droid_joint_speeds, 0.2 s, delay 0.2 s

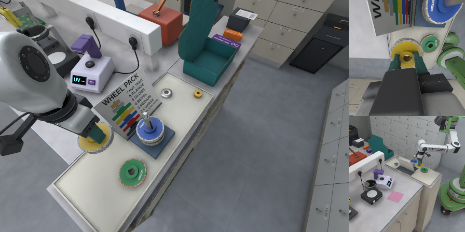R joints -100 81 83 84 -80 -97 31, 623 441 166, 0 1 -100, -24 -97 0, 38. Torso joints 534. Base. Head 8 60. Camera 508 205 518, 49 7 -87, 14 -99 0

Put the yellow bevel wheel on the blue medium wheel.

[0.51, -0.06, -0.42, -0.18, 0.17, -0.38, 0.01, 0.69, 0.013, 0.000, 0.000, 0.00, 0.00, 0.00]
